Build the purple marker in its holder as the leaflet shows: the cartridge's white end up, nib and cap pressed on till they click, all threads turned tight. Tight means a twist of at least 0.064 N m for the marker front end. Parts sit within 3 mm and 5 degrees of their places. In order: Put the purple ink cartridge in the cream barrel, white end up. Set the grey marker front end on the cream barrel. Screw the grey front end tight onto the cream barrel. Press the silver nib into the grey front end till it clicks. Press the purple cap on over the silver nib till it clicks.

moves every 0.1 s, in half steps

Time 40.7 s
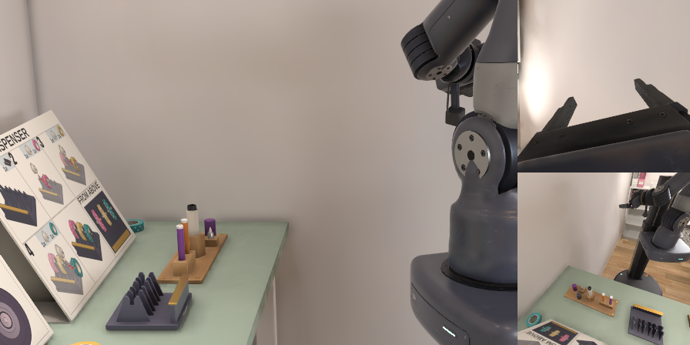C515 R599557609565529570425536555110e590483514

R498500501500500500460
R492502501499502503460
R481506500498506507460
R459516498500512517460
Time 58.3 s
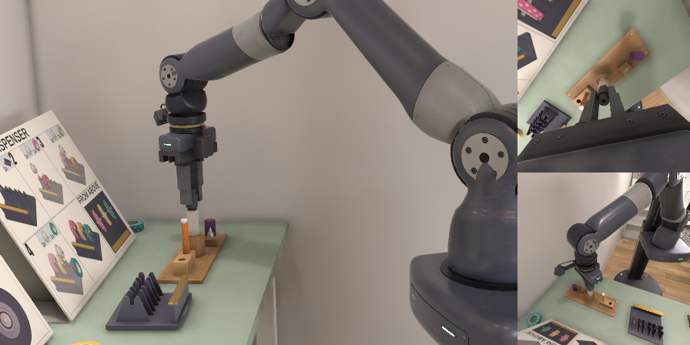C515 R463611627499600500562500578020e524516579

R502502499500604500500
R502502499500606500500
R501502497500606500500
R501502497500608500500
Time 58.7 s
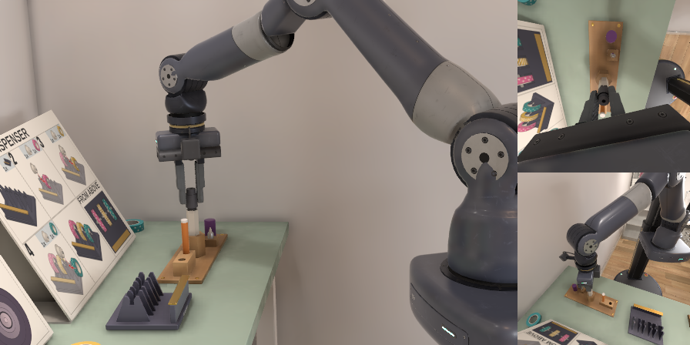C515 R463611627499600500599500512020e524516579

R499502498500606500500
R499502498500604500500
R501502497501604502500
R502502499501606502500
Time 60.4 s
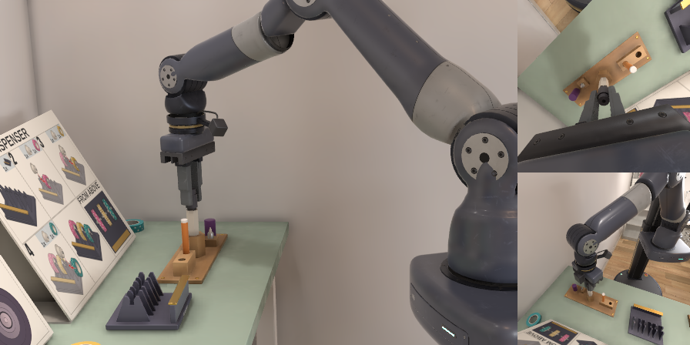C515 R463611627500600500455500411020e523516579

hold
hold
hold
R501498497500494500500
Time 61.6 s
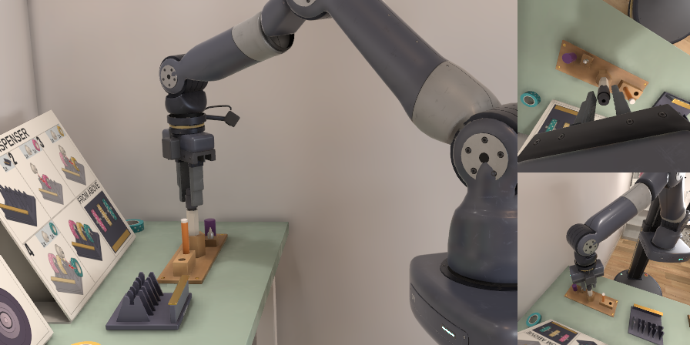C515 R463611627499600500566500425031e524516579

R502498499500390500500
R502498499500388500500
R502498499500390500500
R501498497500390500500
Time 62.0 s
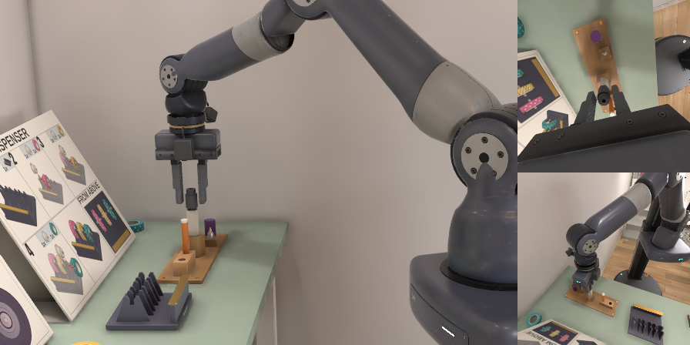C515 R463611627499600500600501498031e524516579

R501498497500390500500
R502498499500390500500
R502498499500388500500
R502498499500390500500
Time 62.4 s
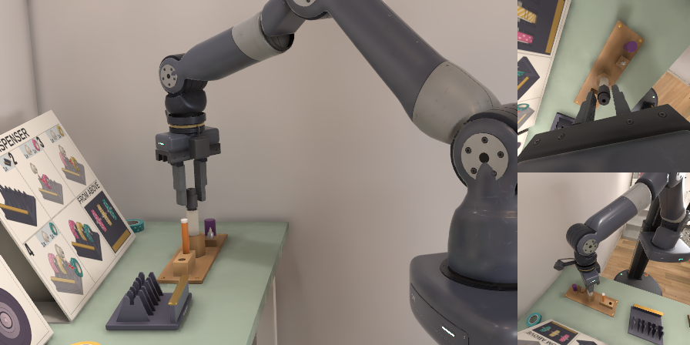C515 R463611627499600500568501573031e524516579

R502498499500390500500
R500498500500388500500
R502498499500390500500
R501500497500390500500
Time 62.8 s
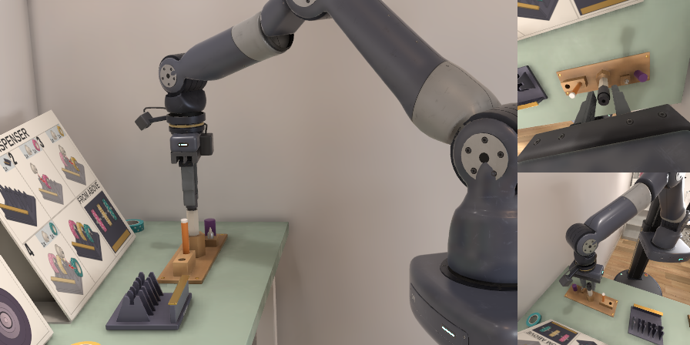C515 R463611627500600500493500600031e524516579

R501498497500390500500
R502498499500388500500
R502498499500388500500
R502500499500388500500
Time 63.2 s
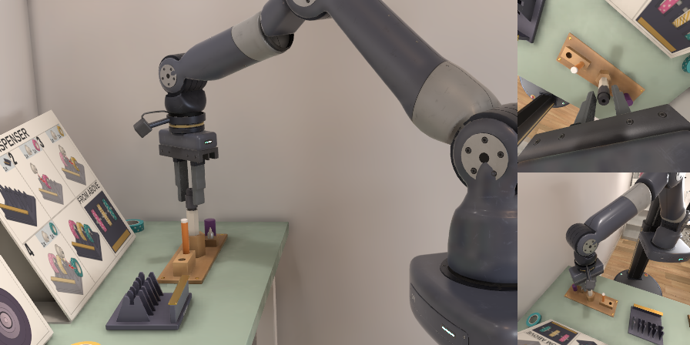C515 R463611627500600500421500562031e523516579

R502500499501390502500
R502498499501388502500
R502496499500390500500
R499498498500392500500
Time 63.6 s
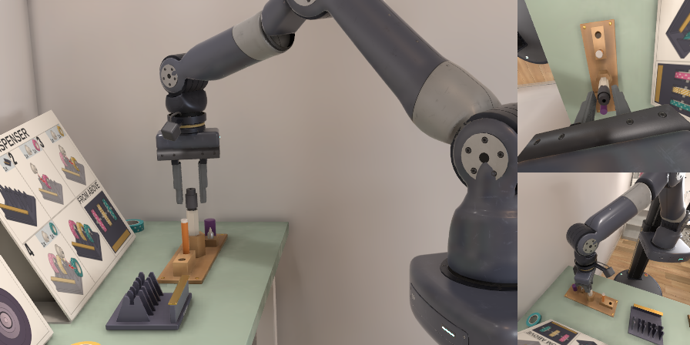C515 R463611627499600500401499485031e524516579

R499500498500408500500
R502498499500432500500
R502498499500462500500
R502498499501488502500
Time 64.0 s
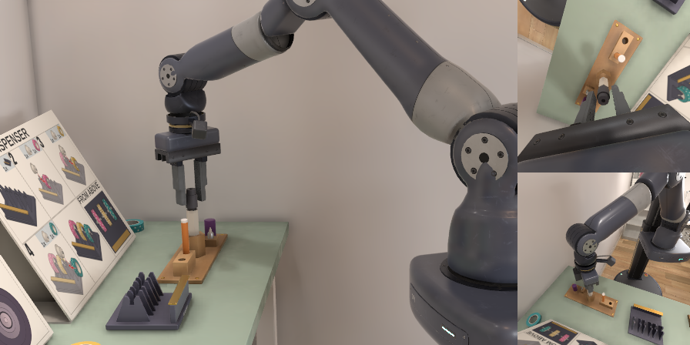C515 R463611627500600500422499437031e523516579

hold
hold
R502498499500500500469
hold
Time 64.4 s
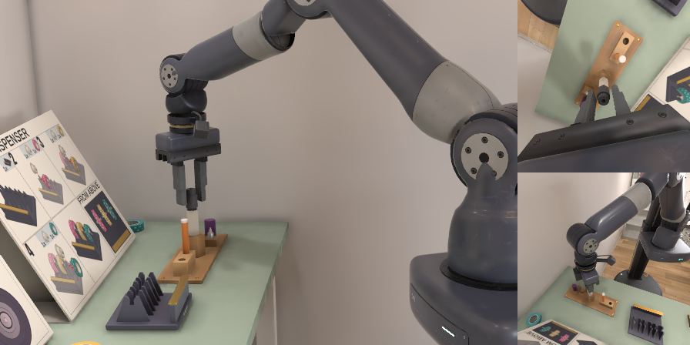C515 R463611627499600500423499437027e524516579

hold
hold
R501500497500504500500
R501500497500526500500
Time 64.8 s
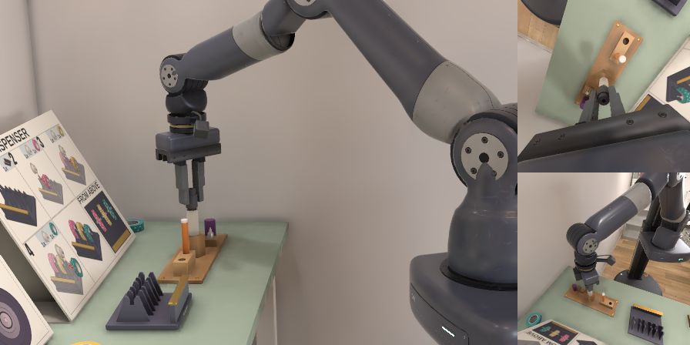C515 R463611627499600500422499437020e524516579

R502500499500550500500
R502500499500576500500
R502500499500594500500
R501500497500602500500
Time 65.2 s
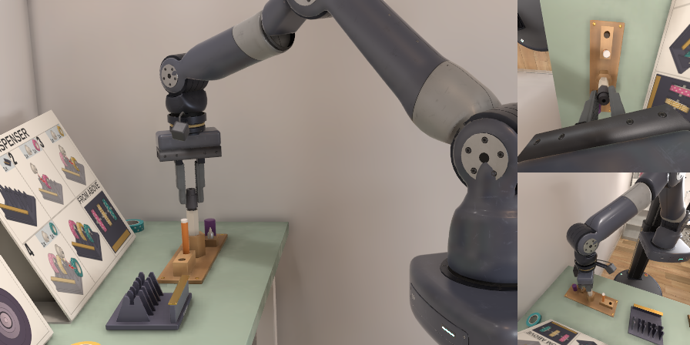C515 R463611627499600500401499485020e524516579

R501500497500604500500
R501500497500604500500
R501500497500604500500
R501500497500602500500
